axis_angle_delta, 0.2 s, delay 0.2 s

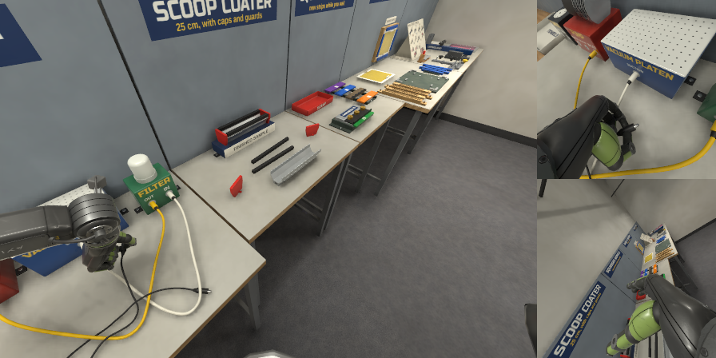R 500 -210 1430, 80 56 -19, 57 -82 -3, 96, tips 15 -12 123, 21 106 124, 4 106 125, -13 107 122, -28 104 102. L 428 323 880, 31 -24 -92, 21 -93 31, 1, tips 18 -34 106, 19 -55 108, 7 -45 62, -10 -44 55, -22 -43 50. Base. Camera 105 -12 1403, 71 -9 -69, -13 -99 0

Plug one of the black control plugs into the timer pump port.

right position: -0.1 0.0 0.0; rotation: 0.05 -0.98 -0.21 0.1
left position: -0.1 0.0 0.0; rotation: 0.90 0.37 -0.21 0.1; gripper: 0.0; thumb: 0.0 -0.7 -0.5; index: 0.3 1.2 -0.8; middle: 0.0 0.0 0.0; ring: 0.0 0.0 -0.1; little: 0.0 0.0 -0.1
base: -3.5 4.3 3.3
